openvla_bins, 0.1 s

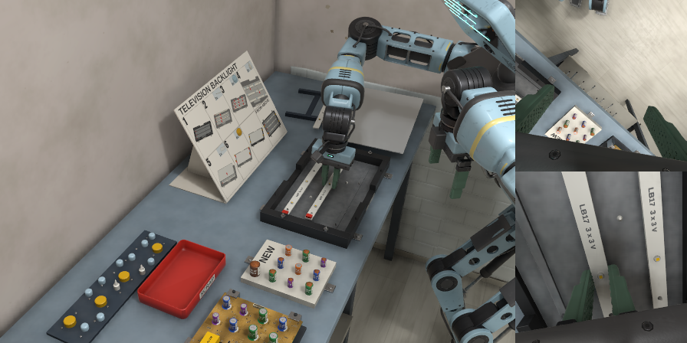R 206 31 1648, -2 81 59, -90 -27 34, 19. L 390 7 1204, 1 79 61, 12 60 -79, 110. Base. Camera 1025, 1 -81 -59

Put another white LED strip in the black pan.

128 130 129 128 128 128 0 128 128 128 128 128 128 255 128 128 128
